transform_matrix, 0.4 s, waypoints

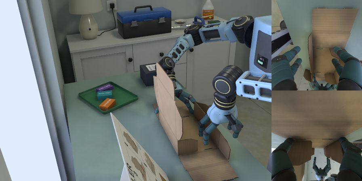R 433 -120 26, 3 77 -64, -100 4 0, 112, tips 18 -68 129, 19 66 130, -19 84 120, -19 -95 112. L 410 148 95, -6 -21 -98, 100 -6 -5, 83, tips 19 50 131, 19 -50 131, -19 -50 131, -19 51 131. Base. Camera 841 806 661, -22 -86 -46, -96 27 -6
right matrix: -0.029 -0.999 0.033 0.433 -0.640 0.044 0.767 -0.120 -0.768 0.001 -0.640 0.026; gripper: 0.112; thumb: 0.018 -0.068 0.129; index: 0.019 0.066 0.130; middle: -0.019 0.084 0.120; ring: -0.019 -0.095 0.112
left matrix: 0.052 0.997 -0.064 0.410 0.976 -0.065 -0.209 0.148 -0.213 -0.051 -0.976 0.095; gripper: 0.083; thumb: 0.019 0.050 0.131; index: 0.019 -0.050 0.131; middle: -0.019 -0.050 0.131; ring: -0.019 0.051 0.131
base: 0.000 0.000 0.000

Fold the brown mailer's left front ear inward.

right matrix: -0.020 -1.000 0.022 0.433 -0.639 0.029 0.769 -0.120 -0.769 0.001 -0.639 0.022; thumb: 0.019 -0.068 0.129; index: 0.019 0.064 0.131; middle: -0.019 0.079 0.123; ring: -0.019 -0.090 0.117
left matrix: 0.044 0.971 -0.237 0.331 0.995 -0.063 -0.075 0.195 -0.087 -0.232 -0.969 0.088; gripper: 0.084; thumb: 0.019 0.049 0.131; index: 0.019 -0.049 0.131; middle: -0.019 -0.049 0.131; ring: -0.019 0.050 0.131
